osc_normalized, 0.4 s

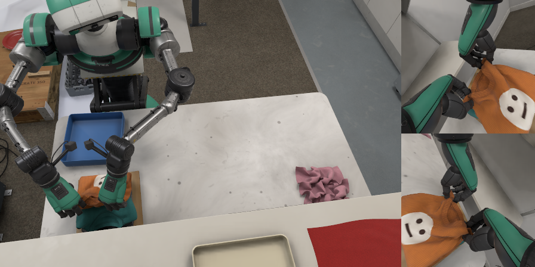R 718 -67 145, -7 -5 -100, 80 59 -9, 0, tips 17 44 122, 23 58 126, 4 56 125, -12 51 122, -28 54 109. L 713 51 142, -9 5 -99, -86 50 10, 1, tips 16 -42 122, 22 -58 126, 4 -57 126, -13 -52 121, -28 -53 110. Base. Camera 1092 262 1093, -53 8 -85, 13 99 2

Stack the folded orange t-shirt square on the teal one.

[0.008, 0.002, -0.013, 0.000, 0.000, 0.000, 1.00, 0.000, 0.000, 0.000, 0.000, 0.000, 0.000, 0.000, 0.000, 0.000, 0.000, 0.000, 0.000, 0.000, 0.000, 0.000, 0.008, 0.001, -0.009, 0.000, 0.000, 0.000, 1.00, 0.000, 0.000, 0.000, 0.000, 0.000, 0.000, 0.000, 0.000, 0.000, 0.000, 0.000, 0.000, 0.000, 0.000, 0.000, 0.000, 0.000, 0.000]
